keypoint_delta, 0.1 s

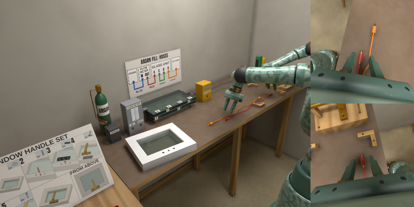R 848 680 1556, 42 86 29, 59 -1 -80, 38. L 416 675 1243, -41 87 -29, -58 -1 81, 38. Base. Camera 749, -4 43 90, 100 9 0

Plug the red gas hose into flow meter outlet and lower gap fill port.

R501502502500501500499502500 L500502501501500501502501502 B500500500
